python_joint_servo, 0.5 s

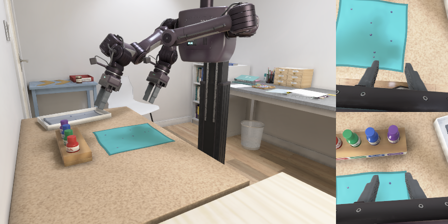R joints 61 8 -42 53 -67 -69 119, 699 -111 126, 43 -19 -88, -40 -92 0, 51. L joints 90 20 -102 103 -62 -27 145, 505 -25 125, 43 -19 -88, -40 -91 0, 50. Torso joints 729. Base. Camera 1237 619 335, -78 -57 -27, -59 80 0
right.servo_j([1.057, 0.142, -0.741, 0.923, -1.172, -1.212, 2.071])
right.gripper.move(0.051)
left.servo_j([1.570, 0.343, -1.788, 1.793, -1.087, -0.467, 2.528])
left.gripper.move(0.050)
torso.move(0.729)
base.move(0.000, 0.000, 0.000)

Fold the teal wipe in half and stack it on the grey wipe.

right.servo_j([1.054, 0.147, -0.738, 0.930, -1.176, -1.211, 2.073])
left.servo_j([1.571, 0.336, -1.787, 1.790, -1.091, -0.468, 2.532])
base.move(0.004, 0.083, -0.008)
